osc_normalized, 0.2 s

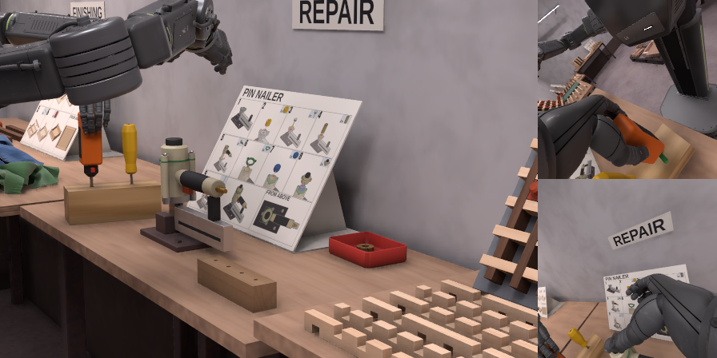R 481 -156 348, -1 88 -47, 100 1 0, 71, tips 13 -3 105, 18 81 105, 4 81 105, -11 82 102, -23 82 89. L 410 169 195, -1 2 -100, 43 90 1, 41, tips 19 -9 104, 14 -64 105, 3 -61 105, -10 -58 101, -24 -58 92. Base. Camera -239 -1509 422, 53 82 -19, 84 -54 0

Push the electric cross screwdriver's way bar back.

[0.000, 0.000, 0.000, 0.000, 0.000, 0.000, -0.77, 0.000, 0.000, 0.000, 0.000, 0.000, 0.000, 0.000, 0.000, 0.000, 0.000, 0.000, 0.000, 0.000, 0.000, 0.000, -0.003, -0.005, 0.091, 0.000, 0.000, 0.000, -0.45, -0.022, 0.044, 0.003, 0.015, -0.071, 0.000, 0.000, -0.073, 0.006, 0.000, -0.092, 0.006, 0.000, -0.100, 0.000, 0.000, 0.000, 0.000]
